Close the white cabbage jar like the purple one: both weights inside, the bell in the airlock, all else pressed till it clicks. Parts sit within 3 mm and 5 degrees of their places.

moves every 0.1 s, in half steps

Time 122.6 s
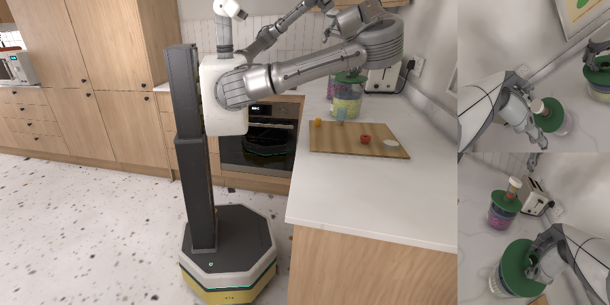C529 R630559518500600500584500554033t515527634i526576635m507577635r489547560e596521418 L635531580500600500405500531104t509510633i525388635m506387635r489387631e552527633

R497498497t504538485
Rt504538485
R496500499t504539484i497480494
R494502497t504540484m499480492
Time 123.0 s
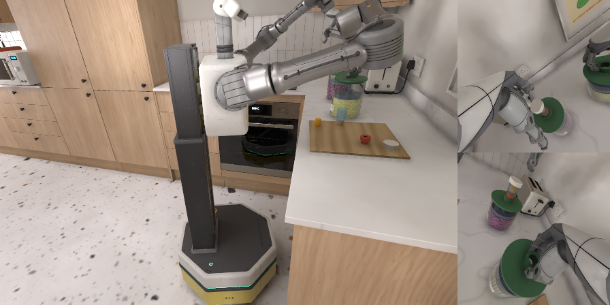C529 R630559518500600500584500554033t515527634i526576635m507577635r489547560e596521418 L635531580500600500405500531104t509510633i525388635m506387635r489387631e552527633

R493504496499500499500t504540484
R494506494t504540484
R496506496t504540484
R497508497t504540484
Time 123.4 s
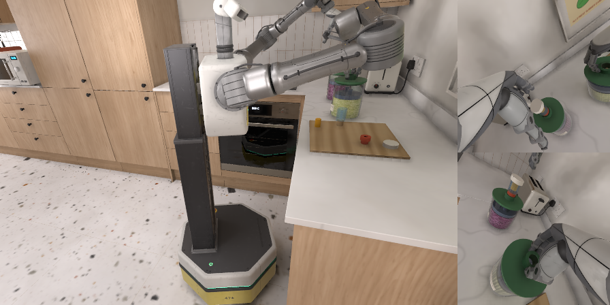C529 R629561517501600500584500554033t515527634i525576635m506577635r489547560e596522418 L635531580500600500405500531104t509510633i525388635m506387635r489387631e552527633

R497510497t504540484
R497512497t504540484
R497516497t504540484
R497522497t504540484
